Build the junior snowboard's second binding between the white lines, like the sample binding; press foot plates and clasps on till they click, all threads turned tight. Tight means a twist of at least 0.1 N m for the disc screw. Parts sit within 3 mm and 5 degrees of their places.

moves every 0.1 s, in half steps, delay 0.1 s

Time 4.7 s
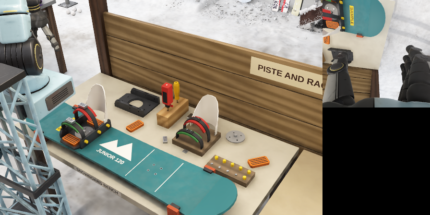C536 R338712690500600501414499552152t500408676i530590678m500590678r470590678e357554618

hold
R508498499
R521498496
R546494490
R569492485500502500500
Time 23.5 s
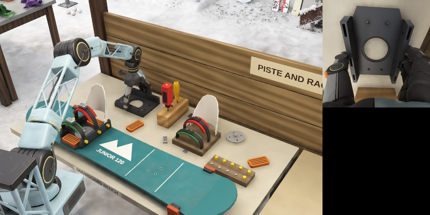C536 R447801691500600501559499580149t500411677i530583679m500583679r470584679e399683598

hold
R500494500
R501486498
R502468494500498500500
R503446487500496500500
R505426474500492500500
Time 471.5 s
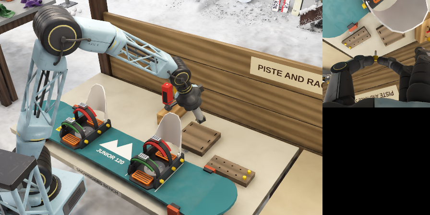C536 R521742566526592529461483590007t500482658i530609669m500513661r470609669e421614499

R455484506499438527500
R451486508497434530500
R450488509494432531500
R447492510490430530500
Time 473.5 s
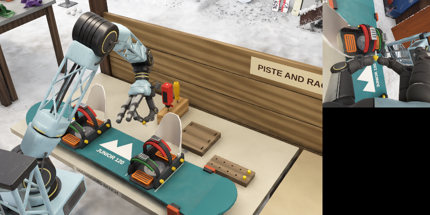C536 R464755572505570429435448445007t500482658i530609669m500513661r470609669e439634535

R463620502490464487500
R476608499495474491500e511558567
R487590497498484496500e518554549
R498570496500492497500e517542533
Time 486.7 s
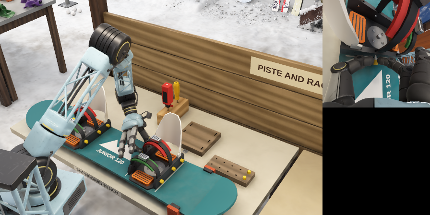C536 R461791568526564427444448435007t500483658i530609669m500513661r470609669e446652553

R503500500
R505500496
R506500495
R506500495
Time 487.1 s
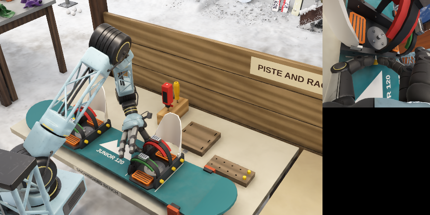C536 R462791568526564427444448435007t500483658i530609669m500513661r470609669e446652553

R505498496
R505498496
hold
R505500496
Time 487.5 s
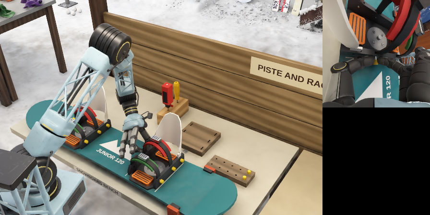C536 R462791567526564427445448435007t500483658i530609669m500513661r470609669e447652552

hold
hold
hold
R502498497
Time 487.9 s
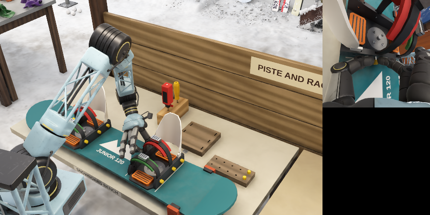C536 R462791567526564427445448435007t500483658i530609669m500513661r470609669e447652552

R501498498
Rt500502499m500496498
R501500498t500501499m500499499
Rt500499500m500501500
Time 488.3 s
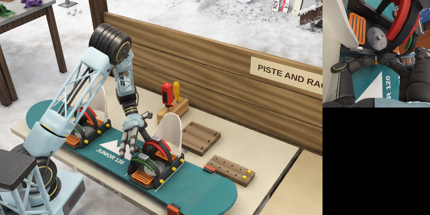C536 R462791567526564427445448435007t500483658i530609669m500513661r470609669e447652552

hold
Rt500498500m500501500
Rm500502500
Rt500495500m500504500
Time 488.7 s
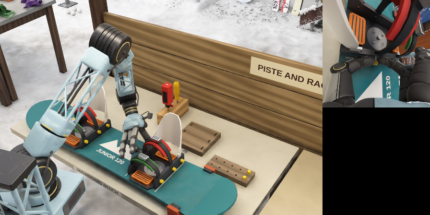C536 R462791567526564427444448435008t500482657i530609669m500514661r470609669e447652552

Rt500491501i500505496m500508500r500505497
Rt500490501i500510493m500507499r500510493
Rt500490501i500512491r500511491
Ri500510492r500507494
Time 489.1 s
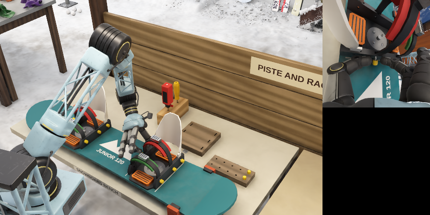C536 R462791567526564427444448435022t500476657i530616664m500521661r470616664e447652552

Ri500506495r500505496
R500500500i500505496r500503497
R496500502t500498502r500505496
R491500508t500499502r500505496
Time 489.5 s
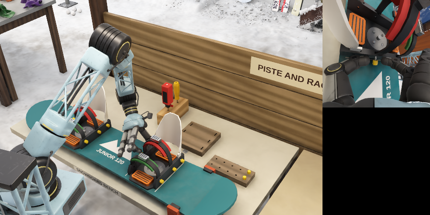C536 R462791567526564427444448435028t500471657i530623659m500522660r470618663e447652552

R483500512t500502501r500505496
R477500513t500505500r500505496
R475502503t500506499
R475504496
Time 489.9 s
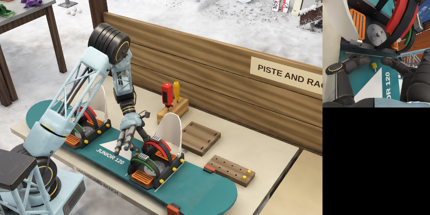C536 R459791569526564427444448435026t500473659i530625657m500522660r470623658e445652554

R476506489
R475506486
R480506487
R486504492
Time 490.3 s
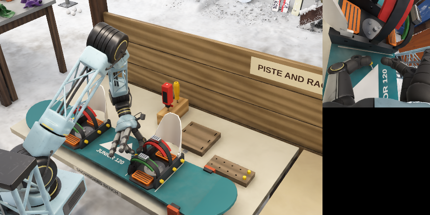C536 R454792567526563427444448435023t500476658i530625657m500522660r470625657e444652555

R492502497
hold
R498500499
hold
hold
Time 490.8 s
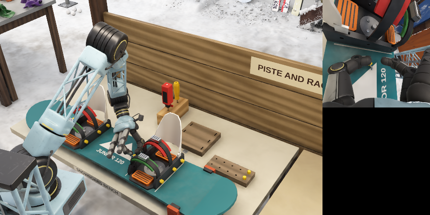C536 R452793566526564427444448435023t500476658i530625657m500522660r470625657e444652555

hold
R500498500
R500494500
R500488500
R500482500
R500478500
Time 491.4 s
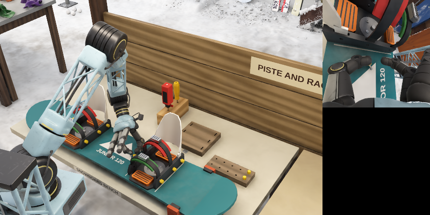C536 R452791566526564427444448435023t500476658i530625657m500522660r470625657e443651554

R500472500500504500500
R502464501502512501500
R504454501506522502500m500499500e505474461
R504446501509534505500t500499499m500498499r500499500
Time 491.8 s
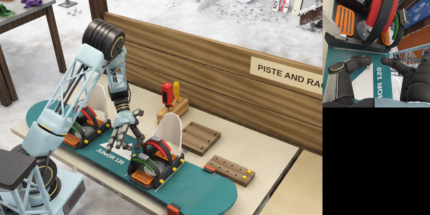C536 R452785567522564427441449438023t500476658i530625657m500522660r470625657e442647551

R504440501514544505500t500500499i500496503m500496498r500496504
R504434501515554504500t500499500i500500499m500499500r500501499
R506434499518560503500t500502500i500498501m500498500r500499501
R506442499519562502500t500501501i500503498m500501501r500502498
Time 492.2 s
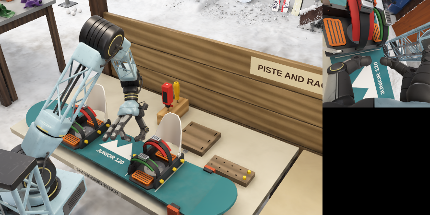C536 R452773567497572430425452454020t500476657i530622659m500520659r470623658e443640539

R506452499518562499500
R503464500518564496500
R501474498518564493500
R502484497517564491500
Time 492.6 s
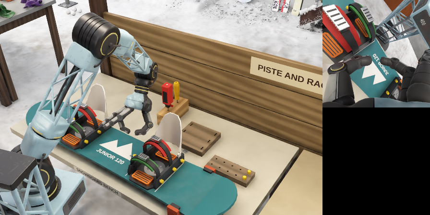C536 R453764567471580448410458485020t500477658i530625657m500520660r470625657e441632526

R500488497516564489500
R500488497514564488500
R500488497514564485500
R500492497511564483500
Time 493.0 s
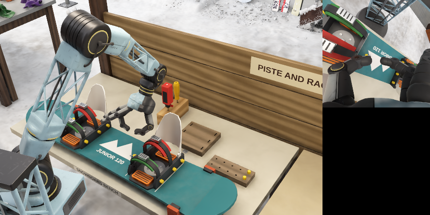C536 R453761568460588473409465522020t500477658i530624657m500520660r470625657e436625515

R498496499509564482500
R497504500506566482500
R496510499505566481500
R496522499503564480500
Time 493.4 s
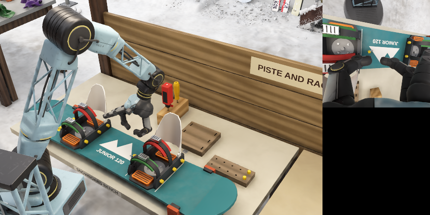C536 R452761568465593495424474560020t500477658i530624658m500520660r470625657e426617507

R496530499499564479500
R496540502496566479500
R496544502495566481500
R496548502492564481500
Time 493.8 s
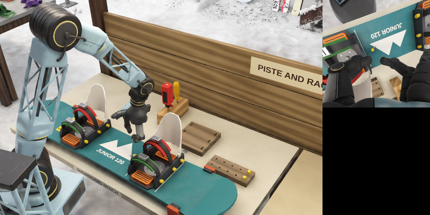C536 R452767568477597507452483586020t500477658i530624658m500520660r470625657e417614506

R496548502491562483500
R496550505489558484500
R496550502487552487500
R498550503489546489500
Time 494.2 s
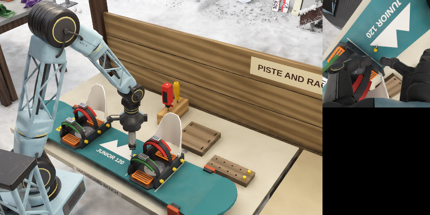C536 R452778569493600507498493600020t500477658i530624658m500520660r470625657e415614512

R498550503489542491500
R498546503491534493500
R499538502494522495500
R499526502497510498500
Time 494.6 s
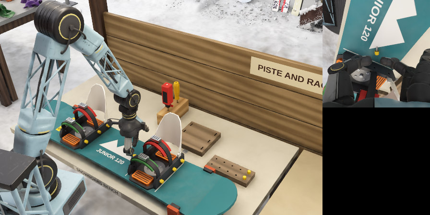C536 R452788570499600501525499597020t500477658i530624658m500520660r470625657e415618524

R498514499
R500506500
hold
R500500500500500500500
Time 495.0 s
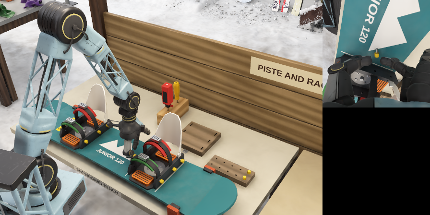C536 R451791569500600500527500596020t500477658i530624658m500520660r470625657e416620528

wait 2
R500504500500498500500
R502510501500496500500
R503520502500492500500
R505526504500490500500
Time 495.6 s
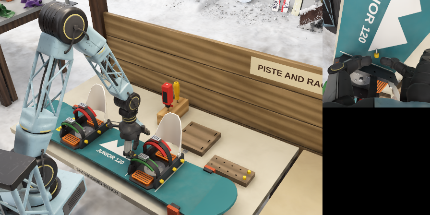C536 R452792570500600500526500597020t500477658i530624658m500520660r470625657e417620529

R503528502500490500500
R503524502500492500500
R502520501
R502516501
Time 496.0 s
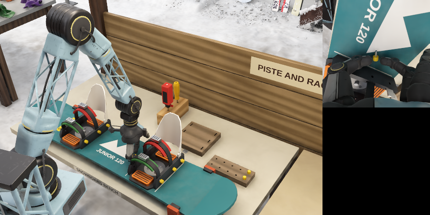C536 R452797570499600500520501598020t500477658i530624658m500520660r470625657e421623532

R500512500
R500508500
hold
hold
R500498500
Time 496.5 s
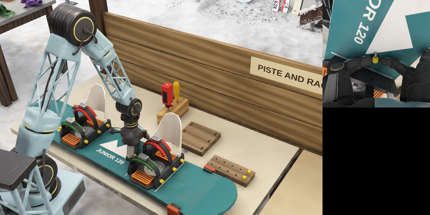C536 R453799570500600500519500598020t500477658i530624658m500520660r470625657e423625534

R500494500m500501501
R500492500
R500490500
hold
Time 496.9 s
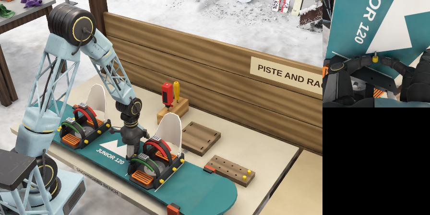C536 R453798570500600500519500598020t500477658i530624658m500521660r470625657e422624534

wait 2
Rt500504500m500496500
Rt500505500m500495500
Rt500505500m500495500
Rt500504500m500495500
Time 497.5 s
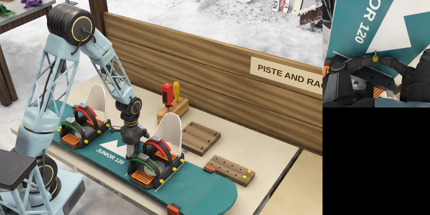C536 R453798570500600500519500598016t500479658i530624658m500518660r470625657e422624533

Rt500503500m500495500
Rt500503500m500495500
Rt500504500m500495500
Rt500500499m500498499r500499501
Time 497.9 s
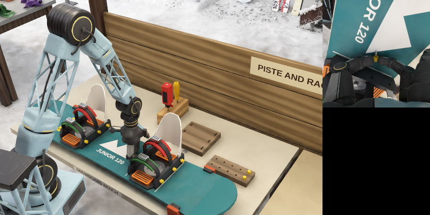C536 R453798570500600500519500598007t500483658i530624658m500513661r470625657e422624533

Rt500501498i500497502m500496497r500494505
Ri500495504r500493506
Rt500504498i500494505m500495497r500492506
Ri500497502m500495498r500492506
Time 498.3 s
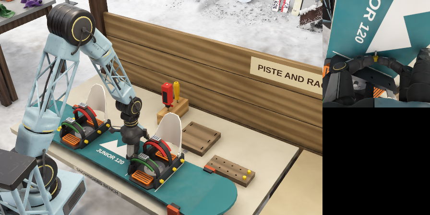C536 R453798570500600500519500598007t500482658i530617663m500512660r470620661e422624533

R498498499r500492506
R500494500
R500490500i500502498r500495504
R500482500
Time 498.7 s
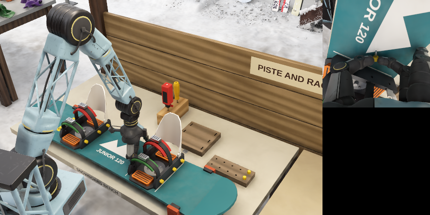C536 R453797570500600500519500598007t500483658i530611668m500513661r470611667e421624533

R500480500
R498480499
R500488500
hold
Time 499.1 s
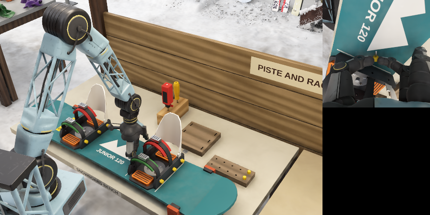C536 R452793570500600500519500598007t500483658i530609669m500513661r470609669e419622530

R500498500
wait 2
R497496508500492500500
R492494517500484500500
R481492534500472500500
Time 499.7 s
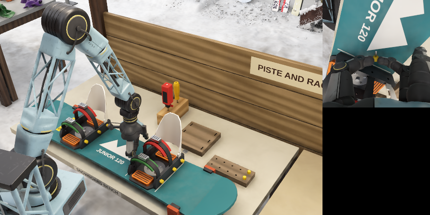C536 R452793571500600500518500598007t500483658i530609669m500513661r470609669e419621530

R475494549500460500500
R468498561500448500500
R465502564500444500500
R469508557502452501500
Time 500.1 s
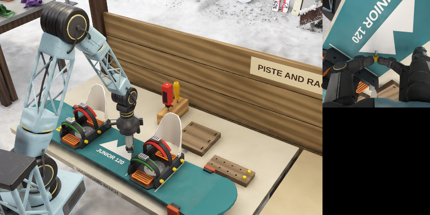C536 R448791580500600499491501600007t500483658i530609669m500513661r470609669e418622532

R477512543502464501500
R488516526502478501500
R493516512
R498518503500496500500
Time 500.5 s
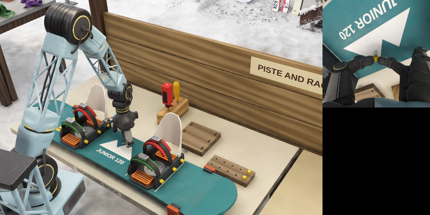C536 R442794589500600500464500593007t500483658i530609669m500513661r470609669e419625536

R500514500
R500510500
hold
hold
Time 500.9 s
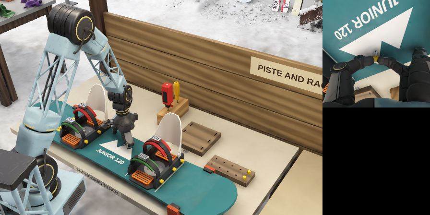C536 R442797590500600499463500593007t500483658i530609669m500513661r470609669e420626539

R500500500
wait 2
Rt500501499i500503498m500497498
Rt500501500i500501500m500499500
Rt500499500m500501500
hold
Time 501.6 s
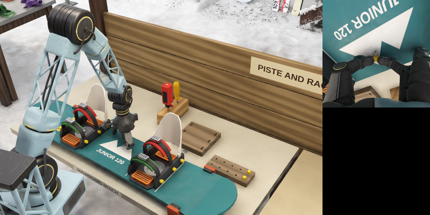C536 R442797589500600500463500593007t500483659i530610669m500513661r470609669e420626539

Rt500498500i500499501m500502500
Rt500496500i500506496m500505500r500506495
Rt500494499i500510492m500507499r500511492
Rt500496499i500509493r500513490
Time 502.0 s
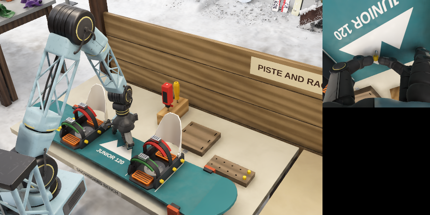C536 R442797589500600500463500593012t500480658i530612668m500516661r470611668e420626539

Ri500508493r500510492
Ri500507494r500506495
hold
R500498500r500502498
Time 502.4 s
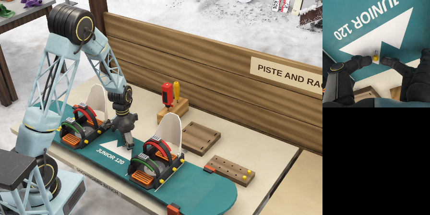C536 R442797589500600500463500593020t500477657i530622659m500520660r470624658e420626539

R500494500
R500488500i500501499
R500484500r500503497
R500478500
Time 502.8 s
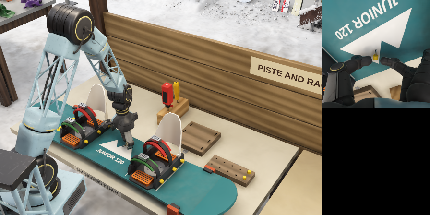C536 R442795590500600500463500593020t500477657i530624657m500520660r470621660e420626538

R501474498
R501474498r500505496
R500480500
R500488500r500503497
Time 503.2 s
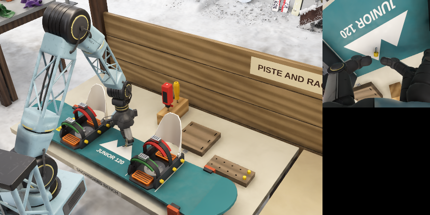C536 R442790589500600500463500593020t500477657i530624657m500521660r470624658e418623535

hold
hold
hold
R500498500499500504500
R502498501496500512500r500499501
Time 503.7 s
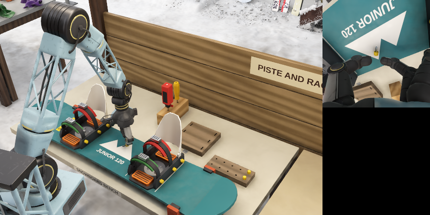C536 R442789589500600500463500593020t500477657i530624657m500521660r470625656e417623534

R504496501491500521500
R506496502486500532500
R506496502481500544500
R508498503478500554500
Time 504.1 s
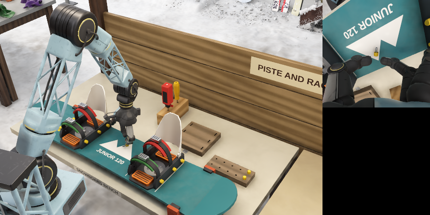C536 R442789589487599494463501593020t500477657i530624657m500521660r470624657e425626533

R509502505479500557500
R506506505478500554500
R503510502482500547500
R502512501483500538500
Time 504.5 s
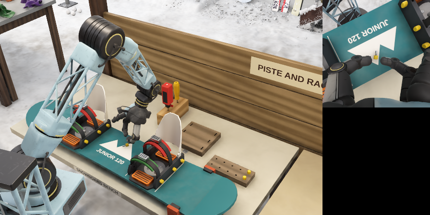C536 R443788590453586480462501592020t500477657i530625657m500521660r470624657e446640537

R503512500489502524500
R500512500495502514500
R498508499498500506500
hold
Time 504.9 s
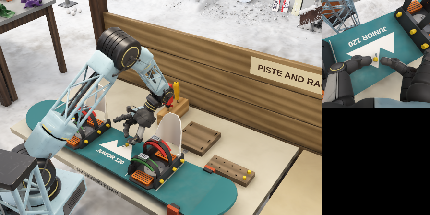C536 R443790590438574474462501593020t500477657i530625657m500521660r470624657e456651540

R500502500
hold
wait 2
R500504500
R500510500
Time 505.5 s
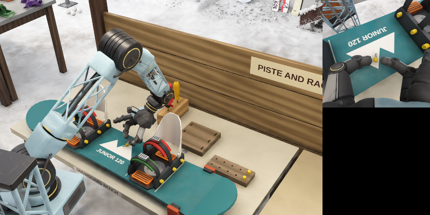C536 R443791590437573473462501592020t500477657i530625657m500521660r470624657e456652541

R502518501500502500500
R502524501
R500526500
R499526502
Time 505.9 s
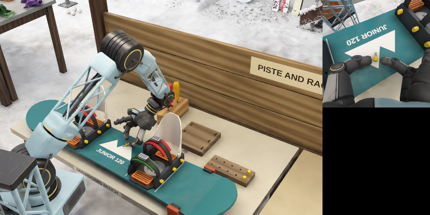C536 R443794590437573474462501593020t500477657i530625657m500521660r470624657e458654542

R499520502
R500516500
R500510500
R500508500
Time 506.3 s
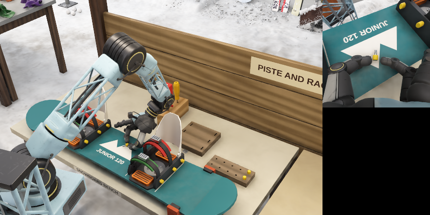C536 R443799590437573473462501593020t500477657i530625657m500521660r470624657e459657543

Rt500500501
hold
Rt500501500i500496503m500497499r500496503
Ri500493506r500493506
Ri500493506r500493506
